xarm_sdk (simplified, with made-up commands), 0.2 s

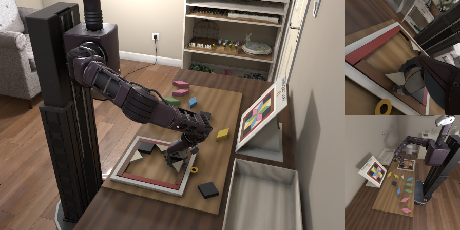R 419 -190 39, 13 3 -99, -99 9 -13, 35, tips 13 16 104, 20 63 105, 5 63 105, -8 34 51, -18 34 46. Base. Camera 554 -1068 824, -15 83 -54, 98 20 3
arm.set_servo_cartesian([418.7, -190.3, 39.4, -172.7, 2.1, -95.1])
arm.set_gripper_position(368)
arm.move_thumb(13.3, 15.6, 104.2)
arm.move_index(20.3, 63.2, 105.4)
arm.move_middle(5.4, 63.2, 105.4)
arm.move_ring(-8.1, 34.2, 51.1)
arm.move_little(-18.1, 34.0, 45.8)
base.move(0.0, 0.0, 0.0)

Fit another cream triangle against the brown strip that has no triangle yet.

arm.set_servo_cartesian([418.1, -190.7, 38.5, -172.8, 2.2, -95.1])
arm.set_gripper_position(403)
arm.move_thumb(12.7, 12.2, 104.4)
arm.move_index(20.2, 61.7, 105.2)
arm.move_middle(5.4, 62.8, 105.4)
arm.move_ring(-8.1, 34.2, 51.0)
arm.move_little(-17.8, 33.6, 46.2)
base.move(0.0, -0.1, 0.0)
